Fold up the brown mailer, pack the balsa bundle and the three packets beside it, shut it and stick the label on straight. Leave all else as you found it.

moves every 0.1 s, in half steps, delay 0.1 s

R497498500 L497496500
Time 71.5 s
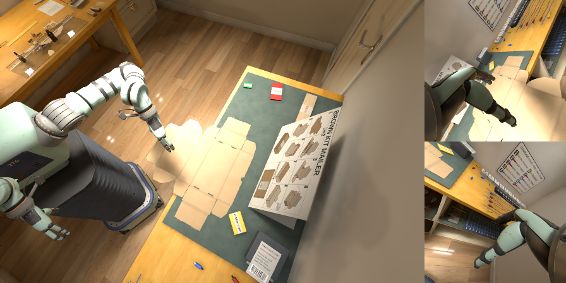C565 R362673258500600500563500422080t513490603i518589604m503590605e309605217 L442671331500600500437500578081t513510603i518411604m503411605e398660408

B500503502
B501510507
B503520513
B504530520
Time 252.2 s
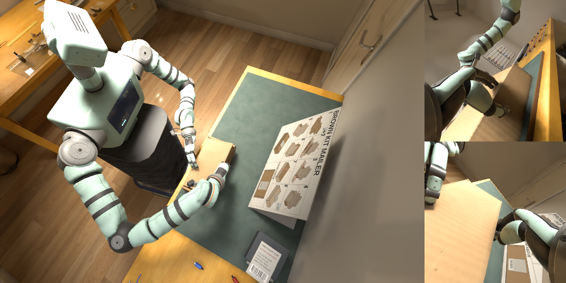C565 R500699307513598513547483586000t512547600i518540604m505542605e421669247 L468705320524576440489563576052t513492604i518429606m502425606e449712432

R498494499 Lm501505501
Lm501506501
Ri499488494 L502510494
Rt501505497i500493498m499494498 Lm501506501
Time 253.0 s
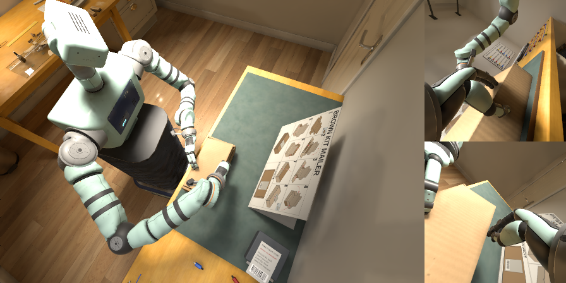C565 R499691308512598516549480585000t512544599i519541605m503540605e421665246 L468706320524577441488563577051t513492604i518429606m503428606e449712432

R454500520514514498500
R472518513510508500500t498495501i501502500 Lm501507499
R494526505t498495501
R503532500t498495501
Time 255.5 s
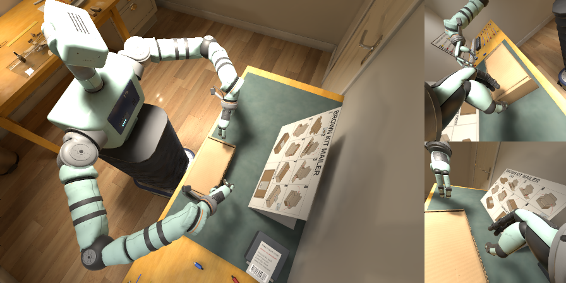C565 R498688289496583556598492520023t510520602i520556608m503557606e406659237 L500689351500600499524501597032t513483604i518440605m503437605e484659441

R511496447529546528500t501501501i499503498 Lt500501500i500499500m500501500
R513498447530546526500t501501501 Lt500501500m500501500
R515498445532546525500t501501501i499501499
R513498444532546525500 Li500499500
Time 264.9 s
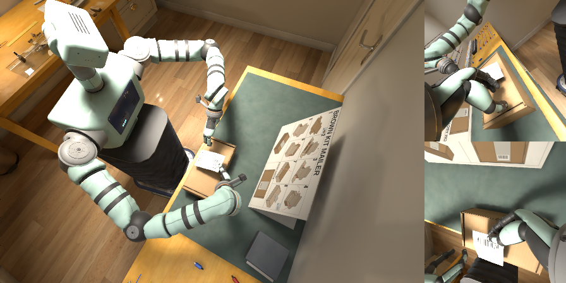C565 R497691311467523592526595485000t513535605i518545605m503544605e432667256 L485692343500600500524500597031t513482604i518439605m504439605e485660436

L497498500
hold
R497498500 L497498500
R496500499
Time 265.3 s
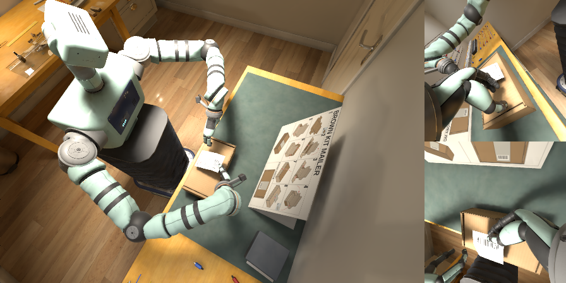C565 R496691310467523592526595485000t513535605i518545605m503544605e432667255 L485692343500600500524500597031t513482604i518439605m504439605e485660436

L497498500
hold
hold
R498504503500502500500 L481500462
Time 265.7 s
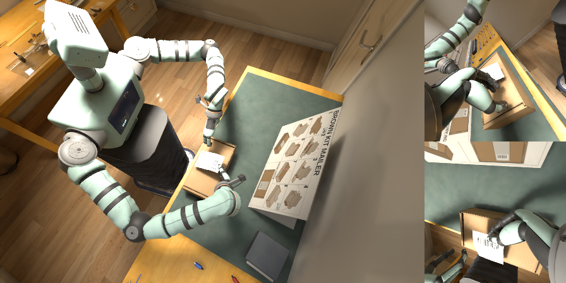C565 R496692310467523592526595485000t513535605i518545605m503544605e431668255 L485692343500600500524500597031t513482604i518439605m504439605e485660436

R499514504 L467502426
R499518502501504498500 L466506420
R498516503 L469510433
R496508505500502500500 L475516450
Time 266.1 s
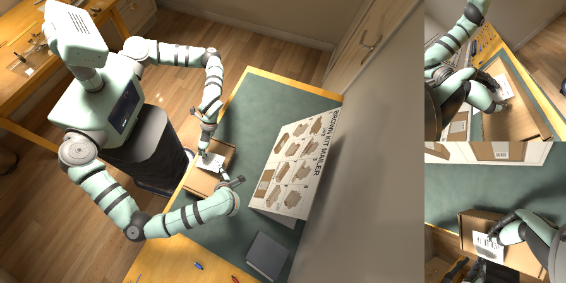C565 R496696311470523593526595485000t513535605i518545605m503544605e430670256 L478694327500600501525499597031t513482604i518439605m504439605e486661421

L482518468
L490510487
L497500498
R499496502
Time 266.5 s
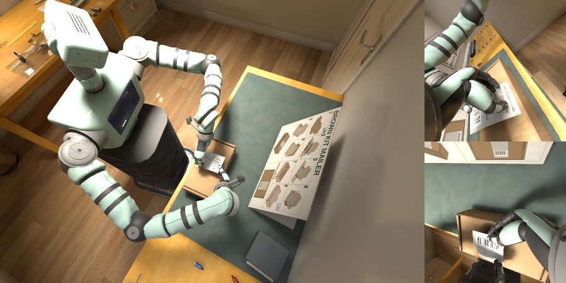C565 R496696311470523593526595485000t513535605i518545605m503544605e430670255 L476697322500600500524500597031t513482604i518439605m504439605e486663416

hold
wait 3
R499496504 L499496504
hold
hold
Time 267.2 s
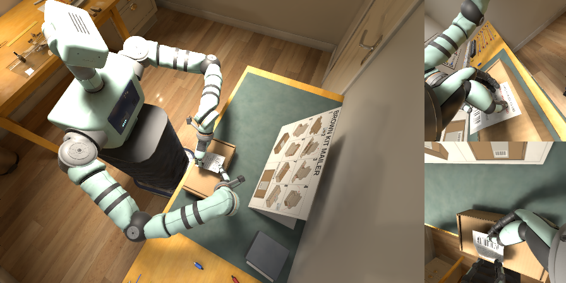C565 R497696311470523593526595485000t513535605i518545605m503544605e430670256 L477697322500600500524500597031t513482604i518439605m504439605e486663416

hold
L495508504
R496498502 L492520504
L495520504
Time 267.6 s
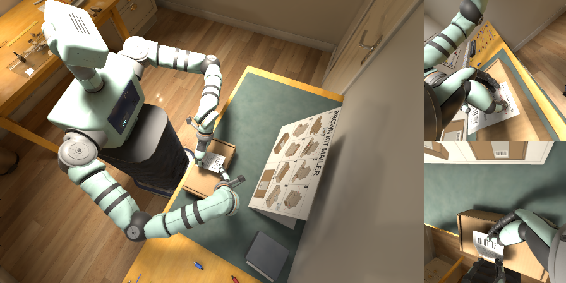C565 R496696311470523593526595485000t513535605i518545605m503544605e430670256 L476699323500600500524500597031t513482604i518439605m504439605e485665417

R496496502 L497514500
R496496502 L497512500
L499510502
Lt500496500i500502500m500501500
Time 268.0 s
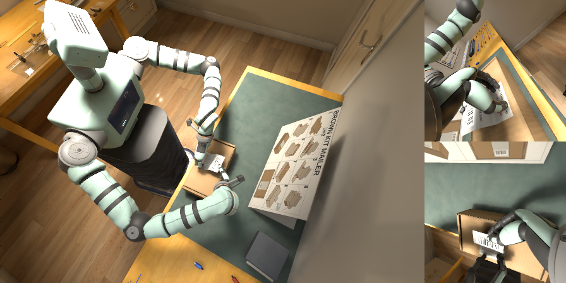C565 R496696312470523593526595485000t513535605i517545605m503544606e430670255 L476701322500600500524500597031t513483604i518440605m504439605e485666417

R499498502 L499510502t501490498i500506499m500503499
Lt502483497i500510498m500505499
Lt502483496
Lt501488498
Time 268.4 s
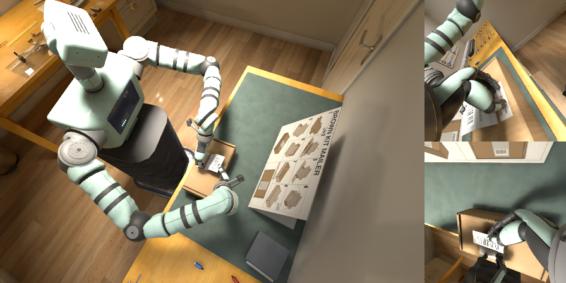C565 R496696312470523593526595485000t513535605i517545605m503544605e430671256 L476702323500600500524500597015t513473602i518447603m504443604e485666417

Lt500498500i500500501m500500501
Rt500502499i500499499m500499499 Lt499514504i500491503m500495502
Rt499500500i500499500m500499500 Lt499516503i500488503m500493502
R499496502t500499500i500501500m500501500 Lt499517503i500486503m500492502
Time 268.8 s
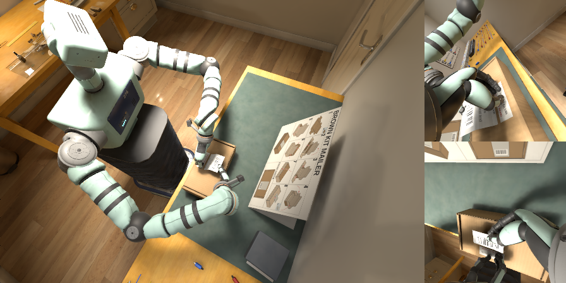C565 R496696312470523593526595485000t513535605i518545605m503544605e430671255 L476701322500600499524501597015t513472603i518446604m504442605e485666417

Rt500498500i500502500m500502500 Lt499517502i500487502m500494501
Rt500498500i500503500m500503500 Lt499515502i500488502
Rt500497500i500504500m500503500 L500498500500500500500t499513501i500489501m500497501
Rt500493500i500508500m500507500 Lt499512501i500490501m500500501
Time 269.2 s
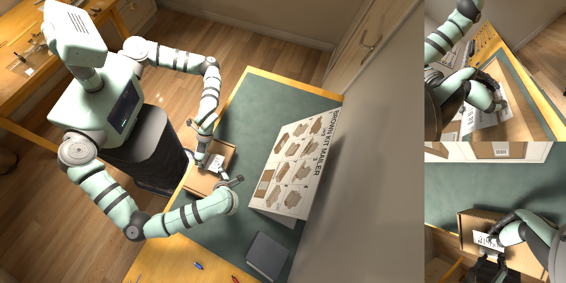C565 R496696312470523593526595485002t513532605i518548605m503547606e430671256 L476701322500600500524500597037t512485605i517436606m504436606e485666417

Ri500509500m500505500 L499500502t500505500m500502500
Ri500508500 Lt500499500i500499500m500503499
Rm501503500 Lt500497500i500502500m500503499
Ri500498501m501503500 L498502503t501496500i501504499
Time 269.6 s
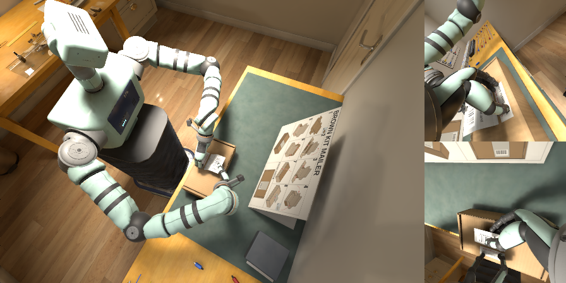C565 R496695312470523593526595485014t513527605i518557605m503550605e430670255 L476701322500600499524501597041t512489605i517432606m504439605e485666417

R499500502i500495500m501504500 L498508506t501495500i501505499
L499514507t502494500i500505499
Lt503493500i500504500
R502502501i500499500 L500514503500500500500t503493500
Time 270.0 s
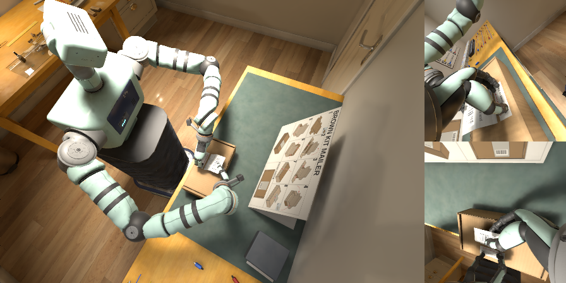C565 R496695312470523593526595485013t513526605i518553605m504551605e430670256 L476701323500600500524500597036t510486605i518436605m504439605e485666417

Rm500504501 Lt504493500i500503500
Lt504492500i500504500
R503500500
R508498496m499505501 Lt505491499i499505500
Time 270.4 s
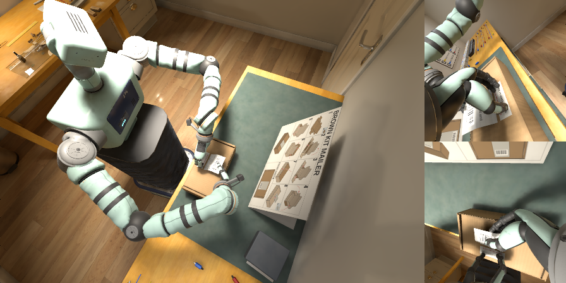C565 R496695312470523593526595485013t513526605i518552605m504551605e431670256 L476701323500600500524500597035t511485605i518437606m504439605e485666417

R515496494 Li499506500
R520496490 Lt505490499
R521496486m500499500 Li499506499
R517494478m500497500 Li500506499
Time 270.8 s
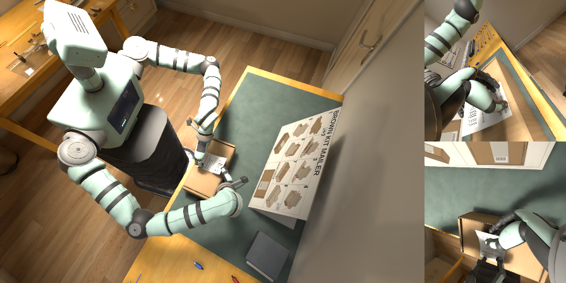C565 R500695309470523593526595485015t513526605i518552605m503556606e433669258 L476701323500600499524501597030t513481604i518438606m504439605e485666417

R510490465 L503514502t503494499
R493482441500502500500 L507514498
R473474421500508500500 L512514494
R453470417500524500500m500499500 L516514492t499497500
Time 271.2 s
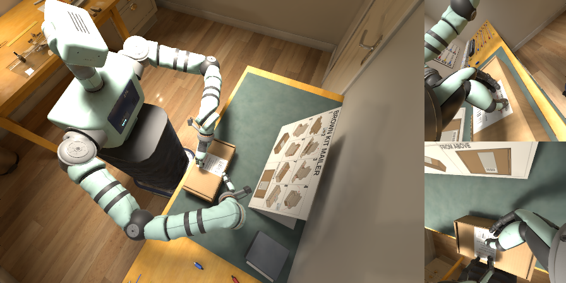C565 R500692300471523593526595485014t513526605i518552605m503553606e433666256 L477701323500600500524500597026t517480604i518443605m504439605e485666417

R439468425500538500500 L519514489t496497500i499499500
R433466430500542500500 L520514490t494498500i499497500
R432466431502544501500e383484442 L521514493t493500500
R432466431502544501500 L522512494t491501500i500496501
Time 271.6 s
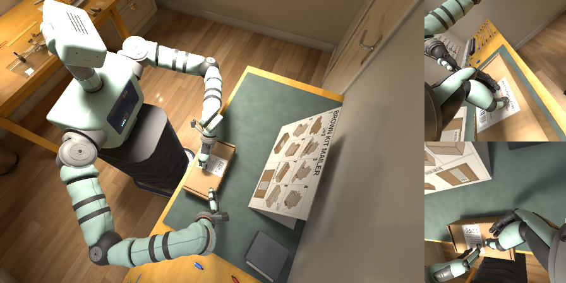C565 R485684281504523597520595477013t513526605i518552605m503552606e405662237 L481702321500600500524500597023t519477603i517443604m504440605e485666415

R442470442502538501500 L522512494t490502501i500496502
R468482470502520501500 L521512493t491504501i500495502m500499501
L522512494t492504501
L524514496t494505501i500494501
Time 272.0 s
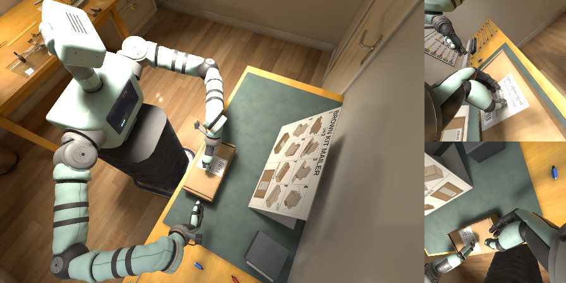C565 R478680273521523595515595474013t513526605i518552605m503552606e391657233 L484702319500600500524500597025t512478604i518442605m504439606e484666413

L522514494i500494501
L522514494t496505500i500494500
L522514494t495505500
L522514494t495505500
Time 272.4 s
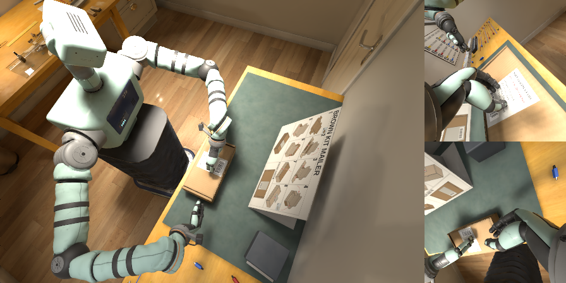C565 R478681273520522595515595474013t513526605i518552605m503552606e391657233 L488702317500600500524500597030t512481604i518438605m504439606e484665410

L522514494
L521514496t495504500i499499500
L521514496m500500499
L522514494i499501500
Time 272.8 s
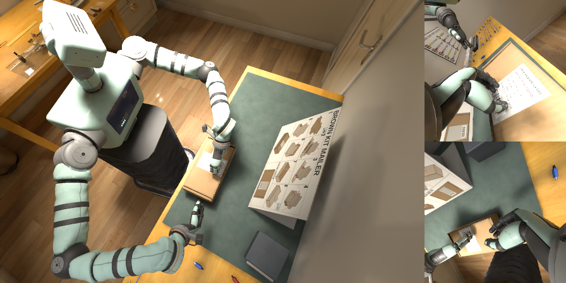C565 R478681273520522595515595474013t513526605i518552605m503552606e391657233 L492702315500600500524500597033t513484604i518436605m504440605e484665408

L521514496t495501500
Li500501500
Li500501501m500500501
Lt494499501i500502501
Lt494498500
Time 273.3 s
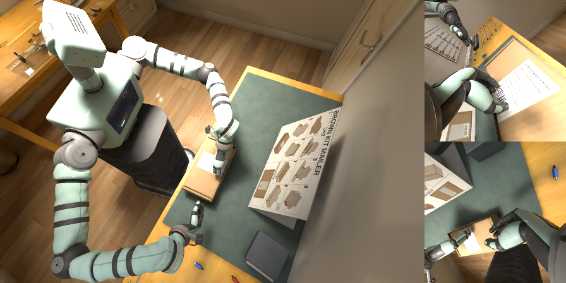C565 R478681273520522595515595474013t513526605i518552605m503552606e391657233 L494702314500600500524500597033t512484605i518438606m504439606e484665406

L505514504i500502500
hold
Lt496498500
Lt496497500i500503500
R504500501
Lt497496499i499503499
Li499504499
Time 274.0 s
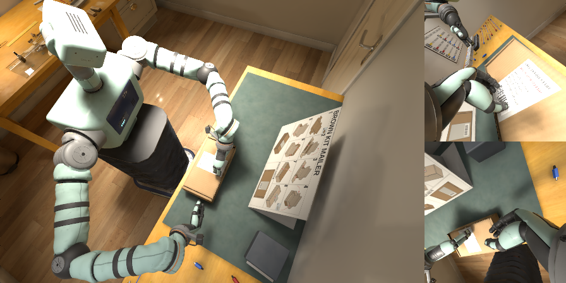C565 R478681273520522595515595474013t513526605i518552605m503552606e392657233 L494702314500600500524500597033t512484605i518438606m504440606e484665406

hold
Lt497496499
Rm500501500
R492496494t500494500i500506500m500506500 L502498501
R480492487t500488500i500512500m500512500 L500478503t497497500i500501500m500498500
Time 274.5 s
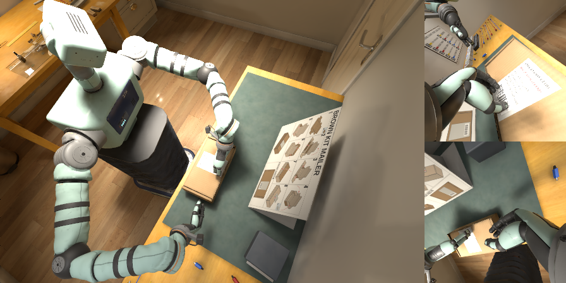C565 R478681273520522595515595474014t513526605i518552605m503553606e391657233 L494702315500600500524500597030t511483604i517440605m504440606e484665406

R471488482t500485500i500515500m500514500 L501458516t500506500i500493500m500492499
R466486481 L499452534t503514500i500486500m500487499
R467486484 L502460560t503515500i500485500m500487500
R468488485 L510466581t502511500
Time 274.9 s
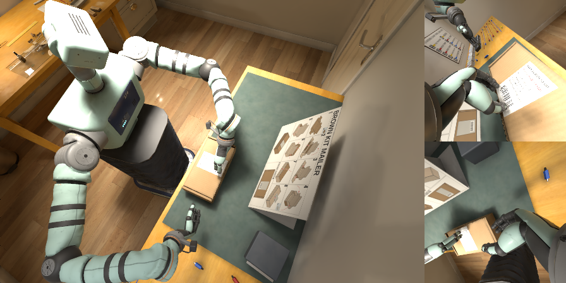C565 R473679268520522595515595474042t513512605i518567605m503567606e384652231 L495694319500600500524500597045t511489604i517432605m504430605e486660414

R470488484 L516472594
R472490481 L517474595
R470490479 L515472595
R469488481 L515472595
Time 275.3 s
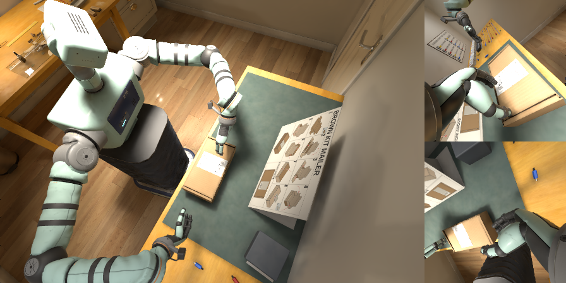C565 R466677263520522595515595474045t512511605i518568605m503568606e377647231 L499688339501600499524501597060t512497604i517425605m504424605e486658433

R476492489 L515472595
L515472595
L516474596
L515474595
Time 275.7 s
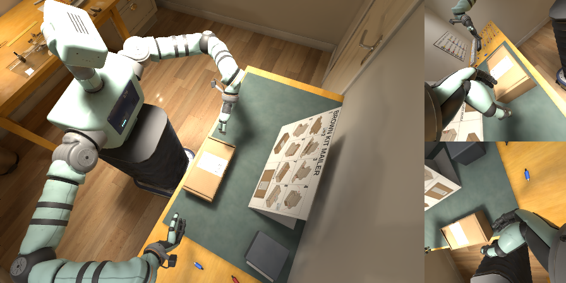C565 R462676261520522595515595474045t512511605i518568605m503568606e375645231 L502683360501600499524501597060t512497604i517425605m504424605e481654450

L510480569
hold
L501496506
hold
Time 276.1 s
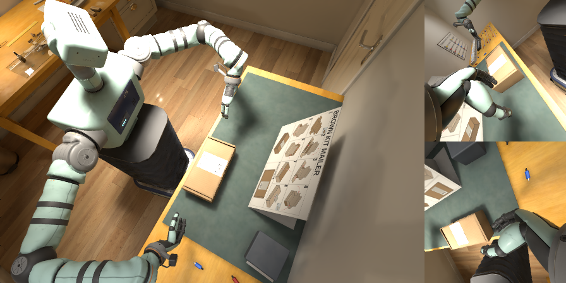C565 R463676261520523595515595474045t512511605i518568605m503568606e375645231 L504680371500600499524501597060t512497604i517425605m504424605e479652456

hold
hold
R496496502
R493494502
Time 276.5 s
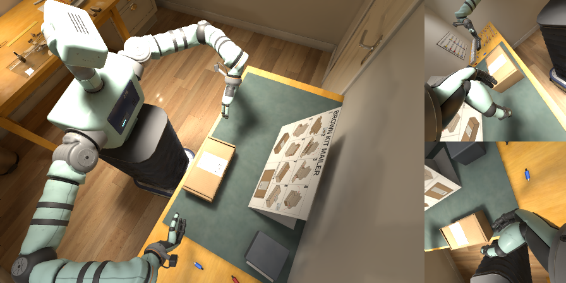C565 R463676261520522595515595474045t512511605i518568605m503568606e375645231 L504680371500600500524500597060t512497604i517425605m504424605e479652456

hold
hold
hold
hold
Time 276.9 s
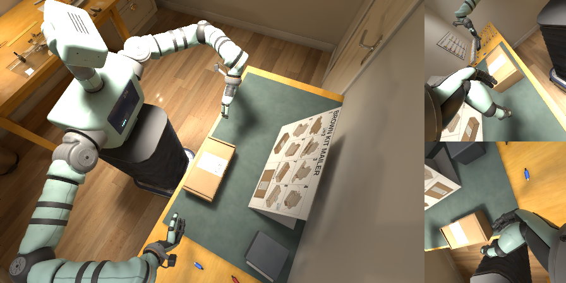C565 R462676261520522595515595474045t512511605i518568605m503568606e374645231 L504680371500600500524500597060t512497604i517425605m504424605e479652456

hold
hold
hold
hold
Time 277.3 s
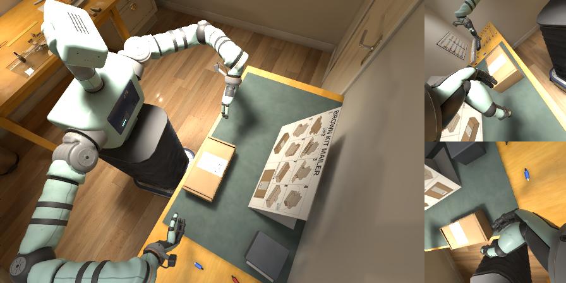C565 R462676261520522595515595474045t512511605i518568605m503568606e374645231 L504680371500600500524500597060t512497604i517425605m504424605e479652456

hold
hold
hold
hold
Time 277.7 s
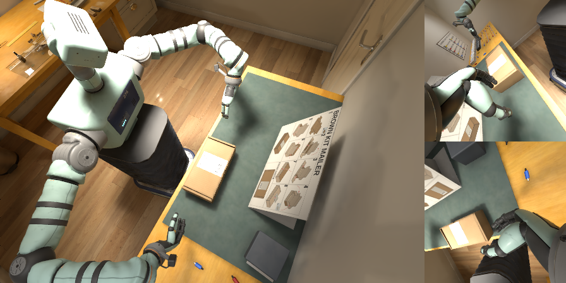C565 R462676261520522595515595474045t512511605i518568605m503568606e374645231 L504680371500600500524500597060t512497604i517425605m504424605e479652456

done
